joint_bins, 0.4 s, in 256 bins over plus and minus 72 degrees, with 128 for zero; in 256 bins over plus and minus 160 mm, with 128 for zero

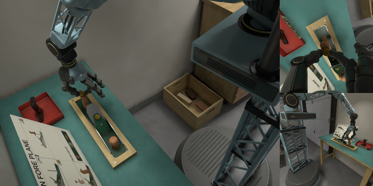R joints -70 64 -35 93 52 41 135, 558 512 148, 1 0 -100, -59 -81 0, 17, tips 0 -21 175, 30 95 176, 0 19 177, -30 95 176. Torso joints 727. Base. Camera -191 749 923, 53 -41 -75, -68 -73 -8

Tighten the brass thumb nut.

127 129 126 128 131 129 139 2 128 128 128 128 127 128 128 128 128 128 128 128 128 128 128 128
